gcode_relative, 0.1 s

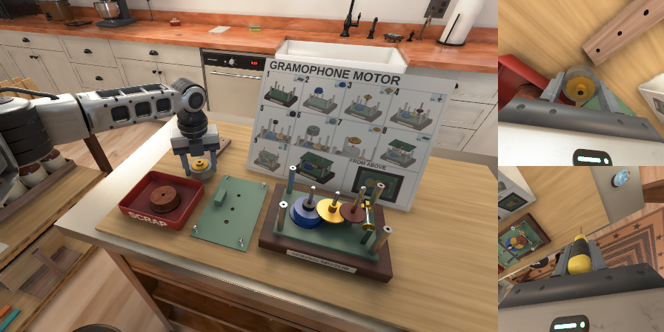R 403 -365 327, 2 -1 -100, -25 -97 1, 29. L 527 297 41, 0 0 -100, 51 -86 0, 60. Base. Head 18 41. Camera 121 27 461, 72 24 -66, 31 -95 0

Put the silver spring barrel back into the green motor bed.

T1 G91 G1 X0.0 Y0.0 Z0.0 A0.0 B0.0 C0.0 S18.9
T2 G91 G1 X-1.0 Y-5.8 Z22.0 A0.0 B0.0 C1.2 S49.6
